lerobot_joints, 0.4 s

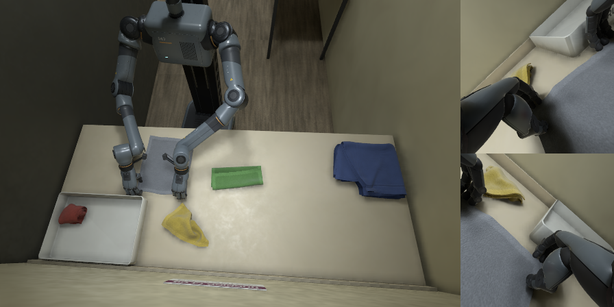R joints 46 22 -38 63 29 -57 28, 737 -130 18, -1 2 -100, 99 16 -1, 36, tips 17 20 124, 26 73 125, 6 73 124, -15 73 121. L joints 67 36 -86 72 42 -48 73, 719 83 18, 1 0 -100, -100 2 -1, 36, tips 17 -21 124, 26 -73 125, 6 -73 124, -15 -74 121. Torso joints 642. Base. Camera 970 420 1196, -37 -10 -92, -16 99 -4
{"right_j1.pos": 45.9, "right_j2.pos": 21.7, "right_j3.pos": -38.0, "right_j4.pos": 62.9, "right_j5.pos": 28.7, "right_j6.pos": -56.5, "right_j7.pos": 28.3, "right_grip.pos": 38, "right_thumb_x.pos": 17.3, "right_thumb_y.pos": 20.3, "right_thumb_z.pos": 123.5, "right_index_x.pos": 25.9, "right_index_y.pos": 73.0, "right_index_z.pos": 124.8, "right_middle_x.pos": 5.6, "right_middle_y.pos": 72.8, "right_middle_z.pos": 124.4, "right_ring_x.pos": -14.9, "right_ring_y.pos": 73.1, "right_ring_z.pos": 120.8, "left_j1.pos": 67.5, "left_j2.pos": 35.7, "left_j3.pos": -86.3, "left_j4.pos": 72.4, "left_j5.pos": 41.7, "left_j6.pos": -47.6, "left_j7.pos": 72.8, "left_grip.pos": 37, "left_thumb_x.pos": 16.9, "left_thumb_y.pos": -20.8, "left_thumb_z.pos": 124.0, "left_index_x.pos": 25.9, "left_index_y.pos": -73.0, "left_index_z.pos": 124.7, "left_middle_x.pos": 5.6, "left_middle_y.pos": -73.1, "left_middle_z.pos": 124.4, "left_ring_x.pos": -15.0, "left_ring_y.pos": -73.7, "left_ring_z.pos": 121.2, "t1.pos": 642.1, "forward.pos": 0.0, "left.pos": 0.0, "turn_left.pos": 0.0}

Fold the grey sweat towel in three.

{"right_j1.pos": 45.6, "right_j2.pos": 21.7, "right_j3.pos": -38.1, "right_j4.pos": 62.6, "right_j5.pos": 28.8, "right_j6.pos": -56.3, "right_j7.pos": 28.3, "right_grip.pos": 8, "right_thumb_x.pos": 19.3, "right_thumb_y.pos": 44.5, "right_thumb_z.pos": 117.4, "right_index_x.pos": 24.8, "right_index_y.pos": 59.4, "right_index_z.pos": 121.6, "right_middle_x.pos": 5.6, "right_middle_y.pos": 66.7, "right_middle_z.pos": 122.3, "right_ring_x.pos": -13.9, "right_ring_y.pos": 67.1, "right_ring_z.pos": 120.8, "left_j1.pos": 67.3, "left_j2.pos": 35.5, "left_j3.pos": -86.5, "left_j4.pos": 72.2, "left_j5.pos": 41.9, "left_j6.pos": -47.8, "left_j7.pos": 72.7, "left_grip.pos": 12, "left_thumb_x.pos": 18.8, "left_thumb_y.pos": -42.1, "left_thumb_z.pos": 118.9, "left_index_x.pos": 24.9, "left_index_y.pos": -61.9, "left_index_z.pos": 122.4, "left_middle_x.pos": 5.6, "left_middle_y.pos": -67.2, "left_middle_z.pos": 123.4, "left_ring_x.pos": -14.0, "left_ring_y.pos": -67.7, "left_ring_z.pos": 121.2, "t1.pos": 641.6, "forward.pos": 0.0, "left.pos": 0.0, "turn_left.pos": 0.0}
